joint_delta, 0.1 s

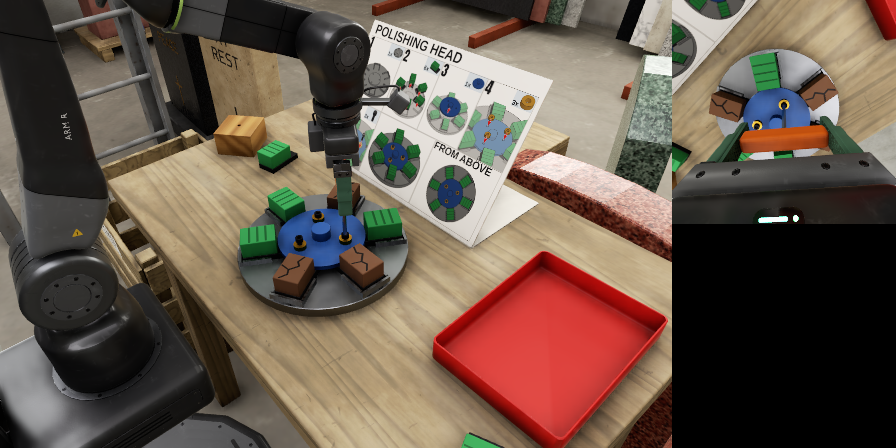R joints 5 21 94 0 65 -151, 462 -100 152, -1 0 -100, -56 -83 0, 95. Torso joints 415. Base. Camera 67 -642 631, 44 63 -64, 79 -61 -6

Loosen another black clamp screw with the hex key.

R498497499499504342490 B500500500
